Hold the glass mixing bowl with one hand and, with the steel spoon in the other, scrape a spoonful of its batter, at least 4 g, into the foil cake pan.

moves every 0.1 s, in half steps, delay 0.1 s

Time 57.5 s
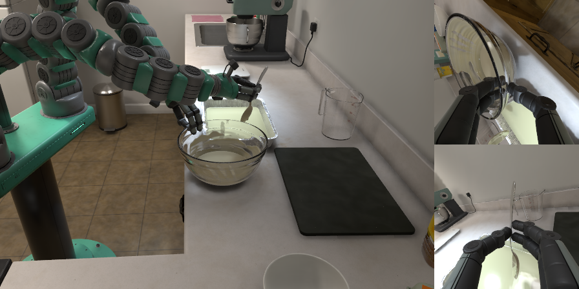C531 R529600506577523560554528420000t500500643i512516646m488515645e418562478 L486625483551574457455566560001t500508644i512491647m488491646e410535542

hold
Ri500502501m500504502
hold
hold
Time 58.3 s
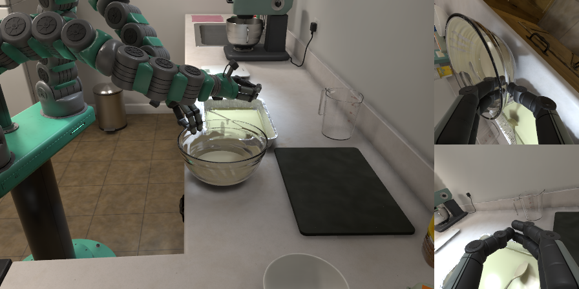C531 R529600506577523560554528420000t500505641i512516647m488516646e418562478 L486625483551574457455566560001t500508644i512491647m488491646e410535542

hold
hold
hold
hold
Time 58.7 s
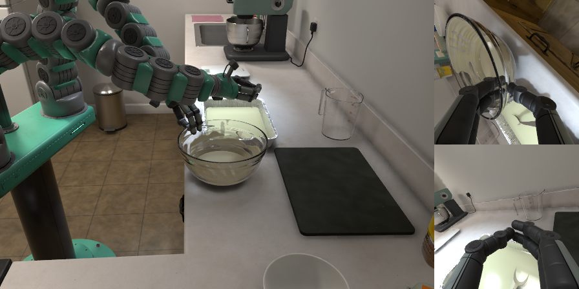C531 R529600506577523560554528420000t500505641i512516647m488516646e418562478 L486625483551574457455566560001t500508644i512491647m488491646e410535542

hold
hold
hold
hold
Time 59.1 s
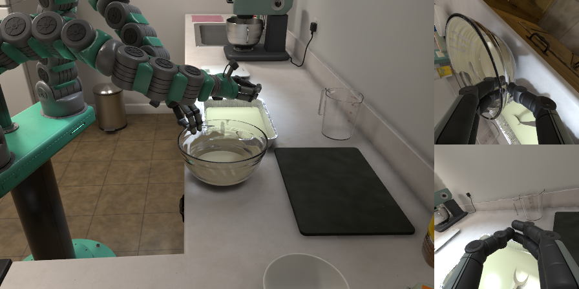C531 R529600506577523560554528420000t500505641i512516647m488516646e418562478 L486625483551574457455566560001t500508644i512491647m488491646e410535542

R497490477498502502500t500481505i500497500m500497500
R493480452493504505500t500475505i500502500m500503500
R491472433492506509500t500476504i500508500m500509500
R490468427492506509500t500478501i500515500m500515500
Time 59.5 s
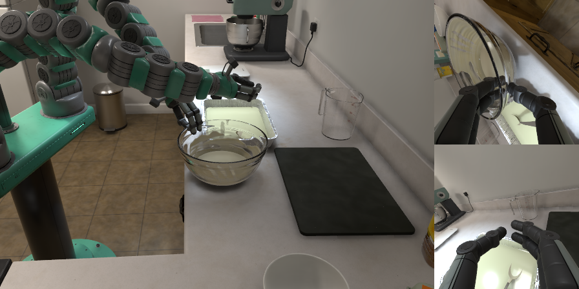C531 R528597499577527558551527418012t500487645i512516647m488516647e417559476 L486625483551574456455566560001t500508644i512491647m488491646e410535542

R488464418490506510500t500480500i500518500m500518500
R486458409488506510500t500479500i500519500m500519500
R477456400487508512500t500484500i500515500m500515500
R465458393487510514500e468460449 L502498500
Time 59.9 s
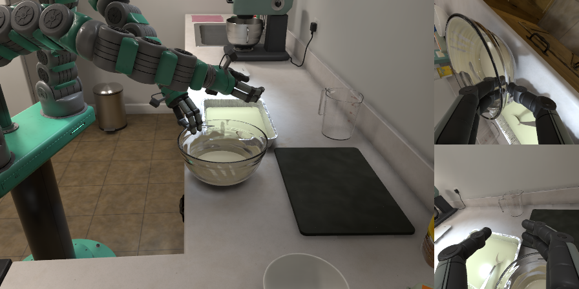C531 R526590481577537551546524414057t500462646i512536647m488536647e414551466 L486625483551574456455566560001t500508644i512491647m488491646e410535542

R448462392487510514500 L504498501498502498500
R436466395485510513500 L508498502498504498500
R425474405487510514500 L511500504498508500500
R419482418487508516500 L515500505500512500500
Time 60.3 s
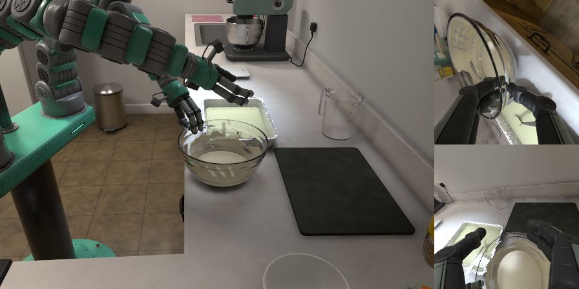C531 R514582457577549541536519409069t500456646i512542647m488543647e405541457 L487625483550574455457566561001t500508644i512491647m488491646e411535544

R415486428487508514500 L517500506500514498500
R416492432489508512500 L522500504498514498500
R418492441489506512500e460474508 L526500503498516498500
R422494441489506512500e464480505 L530500504498520498500
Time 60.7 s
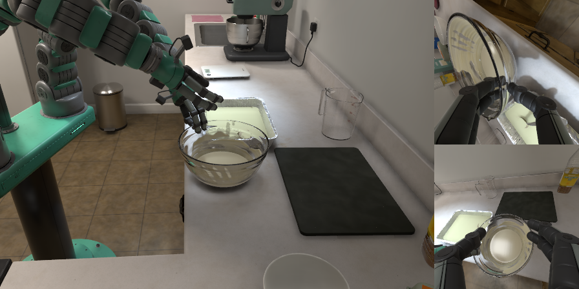C531 R496580442575558532529514405070t500456646i512543647m488543647e394532457 L490625485545575451463565566001t500509644i512491646m488491646e418536550

R424496442489506512500 L532500502498522498500
R428494445489506512500 L532500502496522497500i500526484m500525484
R430494445490506510500 L531500500496522497500
R433494450492504511500 L535500499498522498500
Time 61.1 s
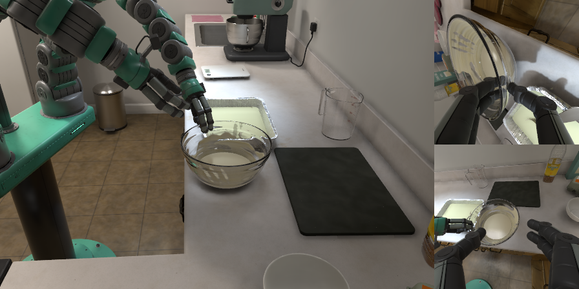C531 R479579429571567523523509403070t500456646i512543647m488543647e386527458 L496625485536575444474566571001t500509644i512491646m488491646e427540558

R434494452492504511500 L533500497498524500500
R436494452492504511500 L535500497498524498500
R440494453492506509500 L531502496498522498500
R442496454492506509500e482492498 L532500494496522497500
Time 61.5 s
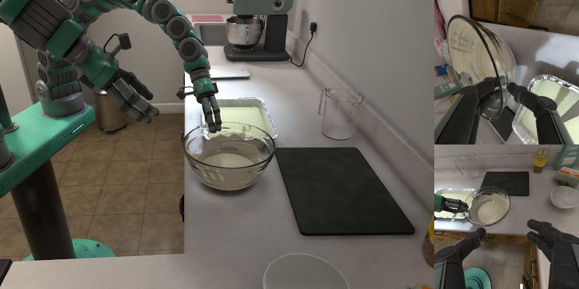C531 R465577419567572516519504402070t500456646i512543647m488543647e380523458 L502625485526575439486565575001t500509644i512491646m488492646e436545562

R444496456492504509500 L530500494496522497500
R445494458492504509500 L528502491498520498500
R447494461492504509500 L524500491498518500500
R447494461492504509500 L522500490498516500500
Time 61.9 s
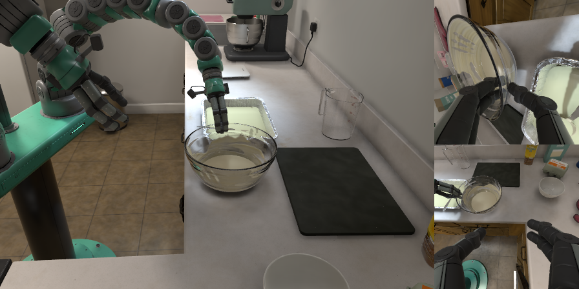C531 R453576409564577509514500401070t500456646i512543647m488543647e376520457 L507625485517575436497565576001t500509644i512491646m488492646e443552560

R449496461494504507500 L522500490496514497500
R453496462494506507500 L516500491496514497500
R454496464494506507500 L514500493498510500500
R458496467494504507500 L507500493498508500500
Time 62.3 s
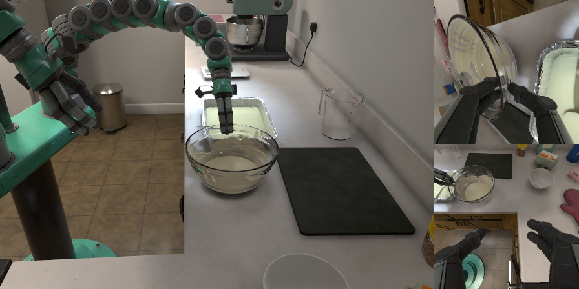C531 R441575400559580502511495401070t500456646i512543647m488543647e370518455 L511625484510575434505565575001t500509644i512491646m488492646e448558555

R474498478
Re504504501 L501500494
hold
hold
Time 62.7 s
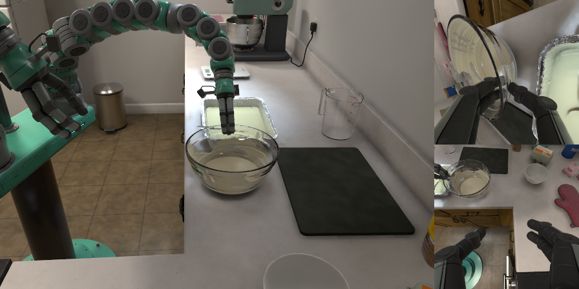C531 R437575397558581501510494401070t500456646i512543647m488543647e369517454 L512625483509575434507566575001t500509645i512491646m488492646e449559554

hold
L500500500
hold
hold
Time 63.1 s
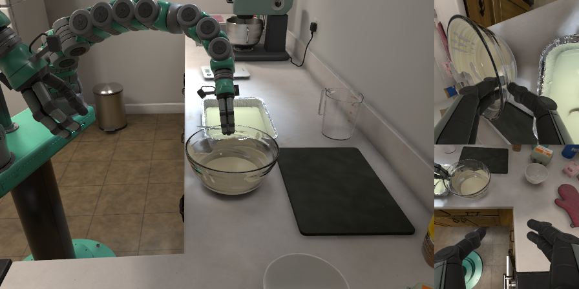C531 R437575397558581501510494401070t500456646i512543647m488543647e370517454 L512625483509575434507566575001t500509644i512491646m488492646e449559554

hold
hold
L500500502
hold
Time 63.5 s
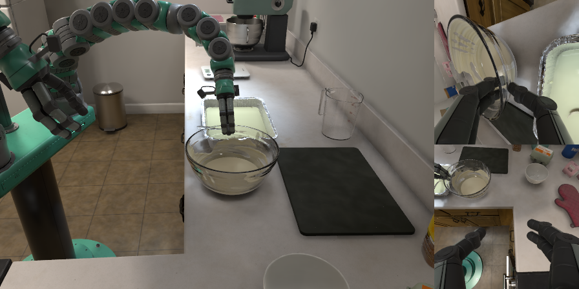C531 R437575398558581501510494401070t500456646i512543647m488543647e370517454 L512625482509575434507566575001t500509644i512491646m488492646e449559554

hold
L500500498
L502500492498504500500
L504500480498506500500
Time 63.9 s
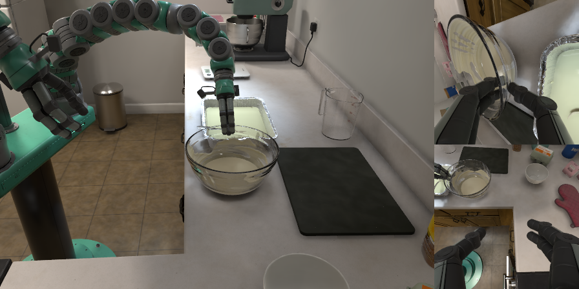C531 R437575398558581501510494401070t500456646i512543647m488543647e370517454 L512625482509575434507566575001t500509645i512491646m488492646e449559554

L506500471498508500500t500482492m500524485
L510500459498508500500
R500500500 L511502453498510500500
L510500449498512500500
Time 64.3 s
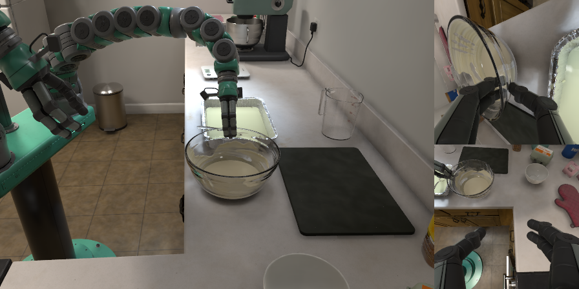C531 R437575398558581501510494401070t500456646i512543647m488543647e370517454 L513625477505575434511565575001t500510645i512491646m488492645e451563548

L509502447496512499500
L506500448496508499500
L500500451
L497500454496502499500
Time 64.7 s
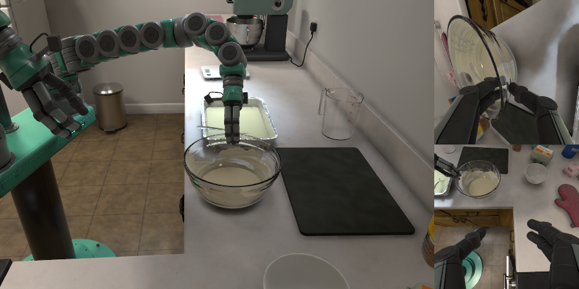C531 R437575398558581501510494401070t500456646i512543647m488543647e370517454 L515625468501575434516565574001t500510645i512492646m488492645e455572538

L498500461496502499500
L500500471
R498500500 L498500477
L499500485
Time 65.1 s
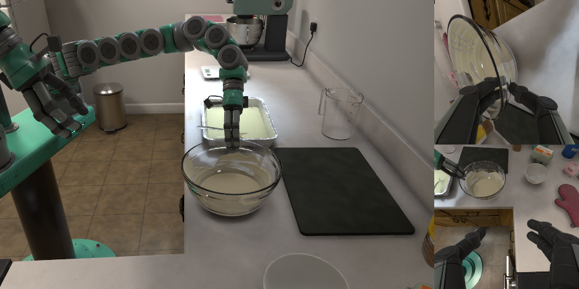C531 R437575398558581501510494401070t500456646i512543647m488543647e370517454 L514625462500575434517565574001t500510645i512492646m488492645e456575534

hold
hold
Lm500523486
Lt500486494i500520489m500518490
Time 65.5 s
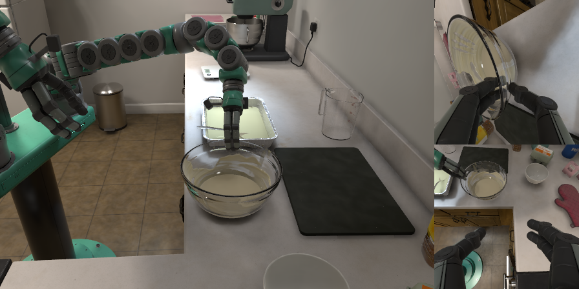C531 R437575398558581501510494401070t500456646i512543647m488543647e370517454 L514625460500575433517566574001t500510645i512492646m488492645e457576533

Lt500495498i500507496m500506497
Lt500501500i500499500m500499500
Lt500502500i500499500m500499500
Lt500502500i500499499m500499499
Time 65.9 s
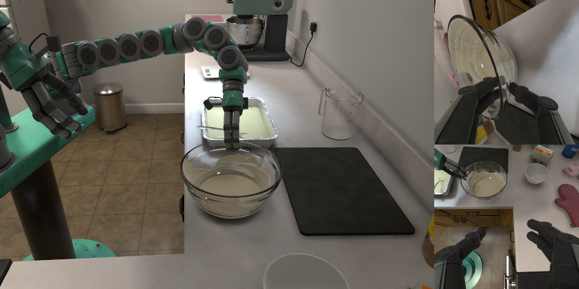C531 R437575398558581501510494401070t500456646i512543647m488543647e370517454 L514625460500574433517566573004t500511644i512489647m488490646e456576533

Lt500503500i500499499m500499499
Lt500506500i500494499m500495499
Lt500512501i500489500m500489501
Lt500509501m500490501
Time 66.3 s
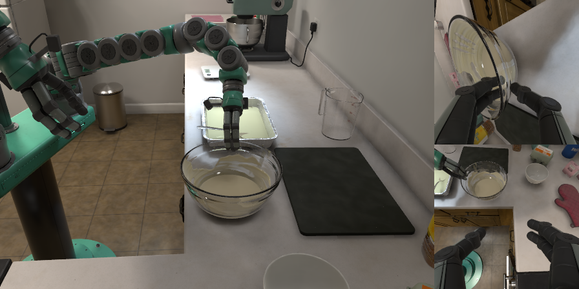C531 R437575398558581501510494401070t500456646i512543647m488543647e370517454 L514625460500574433517566573012t500516645i512486646m488487645e456576533

Lt500505501i500494501
Lt500501500
Lm500499500
hold
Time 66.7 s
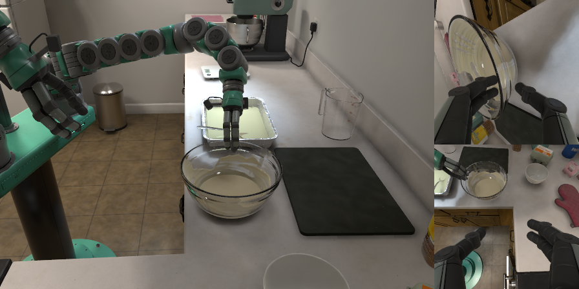C531 R437575398558581501510494401070t500456646i512543647m488543647e370517454 L514625460500574433517566573027t500523646i512478647m488478646e457576533

hold
L500498500
L499492504
L500482508
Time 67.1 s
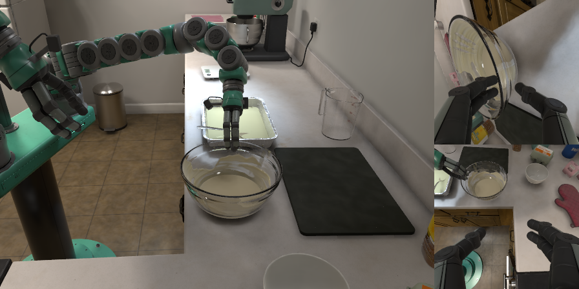C531 R437575398558581501510494401070t500456646i512543647m488543647e370517454 L514625460500574433517566573027t500523645i512478647m488478646e457576533

L502472513
L500464518
L498456528
L498452538500498502500
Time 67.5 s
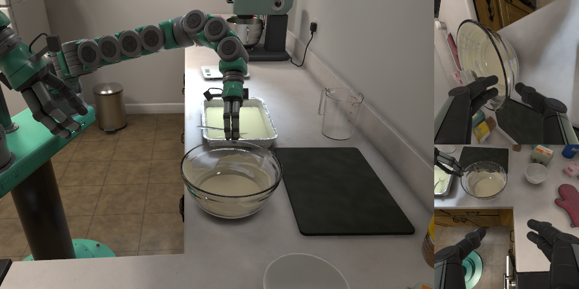C531 R437575398558581501510494401070t500456646i512543647m488543647e370517454 L514618463500574433517566573027t500523645i512478647m488478646e456573535

L493468556497496505500
L486488571496494509500
L478500577494492509500e475458573
L476508579494492511500
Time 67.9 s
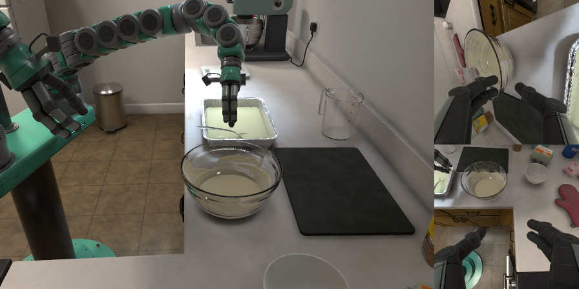C531 R437575398558581501510494401070t500456646i512543647m488543647e370517454 L512613476500572431511569572027t500523645i512478647m488478646e454564544

L474508578494492511500
L477508581496492511500
L475512581496492511500
R500500500 L477510583494492511500
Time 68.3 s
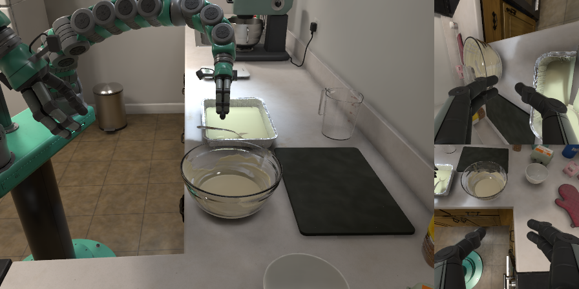C531 R437575398558581501510494401070t500456646i512543647m488543647e370517454 L507614493499569427501573569027t500523645i512478647m488478646e449557562

L477512581494492511500
L477518581496492511500
L484528570496494509500
L488540557496494509500
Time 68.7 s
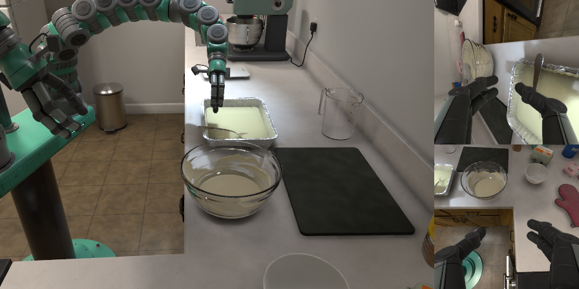C531 R437575398558581501510494401070t500456646i512543647m488543647e370517454 L502617510499565424492576565027t500523645i512478647m488478646e446556582

L497542544496496507500
L498532530499498506500
L499520516
hold
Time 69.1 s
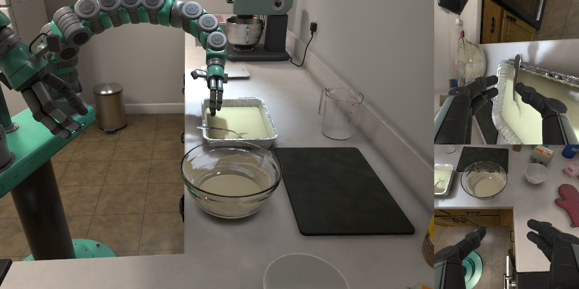C531 R437575398558581501510494401070t500456646i512543647m488543647e370517454 L501625518498563422486577563027t500523645i512478647m488478646e446560591

L500500500
hold
L500502500
L501508496
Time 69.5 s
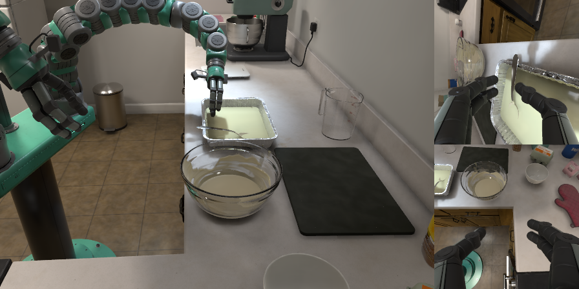C531 R437575398558581501510494401070t500456646i512543647m488543647e370517454 L501625518498563423486576563027t500523645i512478647m488478646e446561592

L501512494
L502516492500502500500
L500518490
L500520488500502500500
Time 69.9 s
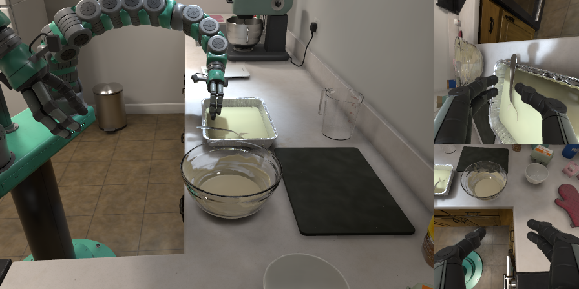C531 R437575398558581501510494401070t500456646i512543647m488543647e370517454 L501629517497563423487576563027t500523645i512478647m488478646e447563590

L500520488
L501522486
L501522484
L499520484
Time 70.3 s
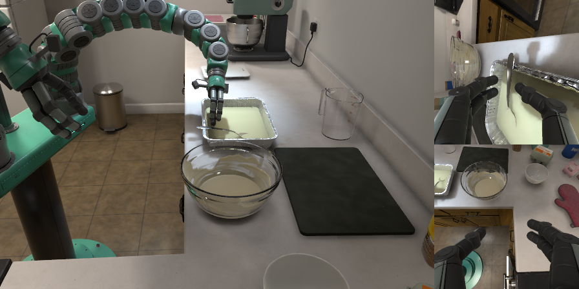C531 R437575398558581501510494401070t500456646i512543647m488543647e370517454 L501633514496563423487576563027t500523645i512478647m488478646e448565588

L499518485502502500500
L498514487
L498512489500500500500
L499506494
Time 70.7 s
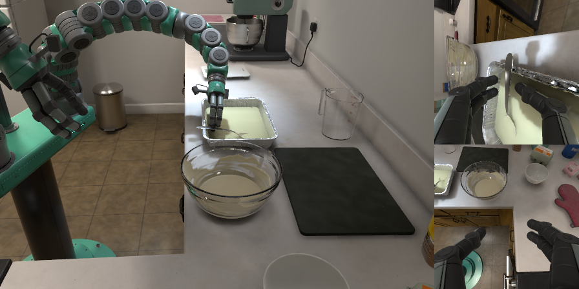C531 R437575398558581501510494401070t500456646i512543647m488543647e370517454 L501637511496564423487576564027t500523645i512478647m488478646e449567585

hold
hold
hold
L500502498t500495500i500506500m500505500
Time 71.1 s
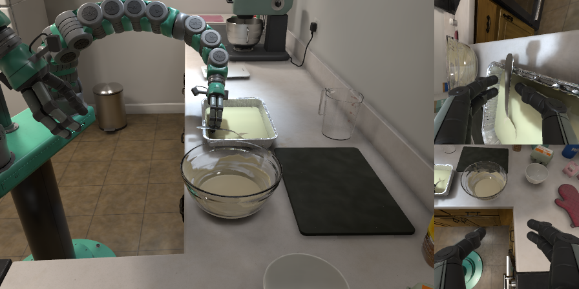C531 R437575398558581501510494401070t500456646i512543647m488543647e370517454 L501637510496564423487576564027t500523645i512478647m488478646e449568585

hold
L500502498i500506499
Lt500495500i500506499m500505500
Li500506500m500505500
